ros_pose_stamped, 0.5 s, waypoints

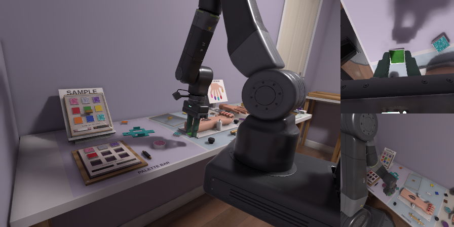R 332 -94 52, 4 8 -100, 89 -45 0, 29. Base. Camera 3 514 318, 56 -78 -27, -80 -59 5
pose: {position: {x: 0.3319, y: -0.0938, z: 0.0524}, orientation: {x: -0.851, y: -0.523, z: -0.037, w: 0.022}}
gripper: {position: 0.0289}
base: {forward: 0.0000, left: 0.0000, turn_left: 0.000}

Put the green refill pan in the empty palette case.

pose: {position: {x: 0.4044, y: 0.0298, z: 0.0895}, orientation: {x: -0.830, y: -0.556, z: -0.038, w: 0.024}}
gripper: {position: 0.0231}
base: {forward: 0.0000, left: -0.0001, turn_left: 0.000}
